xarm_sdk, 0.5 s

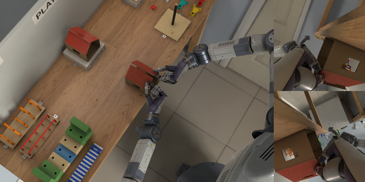R 572 -228 99, 80 55 23, -38 77 -51, 0, tips 14 41 124, 17 51 125, 6 45 63, -10 43 55, -22 42 51. L 571 -171 98, 81 -49 31, 35 84 41, 0, tips 14 -41 124, 17 -52 125, 6 -45 63, -10 -43 56, -22 -42 51. Base. Camera 306 327 1551, 19 -29 -94, -82 -57 1
right.set_servo_cartesian([572.3, -227.7, 99.1, -65.8, 56.0, -34.9])
right.set_gripper_position(0)
right.move_thumb(13.6, 40.7, 123.9)
right.move_index(16.6, 51.4, 125.1)
right.move_middle(6.3, 44.7, 63.2)
right.move_ring(-10.1, 43.4, 55.4)
right.move_little(-22.0, 41.9, 50.9)
left.set_servo_cartesian([571.2, -170.7, 98.0, 52.8, 58.6, 26.1])
left.set_gripper_position(0)
left.move_thumb(14.1, -41.4, 123.5)
left.move_index(16.6, -52.1, 124.6)
left.move_middle(6.5, -44.6, 62.8)
left.move_ring(-10.0, -42.8, 55.6)
left.move_little(-21.8, -41.6, 50.9)
base.move(0.0, 0.0, 0.0)

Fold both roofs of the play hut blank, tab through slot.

right.set_servo_cartesian([572.3, -226.7, 96.2, -68.9, 55.2, -37.6])
right.move_thumb(22.6, 61.6, 114.9)
right.move_index(20.6, 33.3, 116.1)
right.move_ring(-10.2, 43.7, 55.2)
right.move_little(-21.6, 41.9, 50.9)
left.set_servo_cartesian([570.6, -173.5, 96.3, 58.8, 57.4, 31.0])
left.move_thumb(25.2, -60.6, 115.4)
left.move_index(19.9, -36.1, 117.5)
left.move_ring(-10.1, -42.6, 55.5)
left.move_little(-21.3, -41.2, 51.3)
base.move(-0.1, 0.0, 0.0)
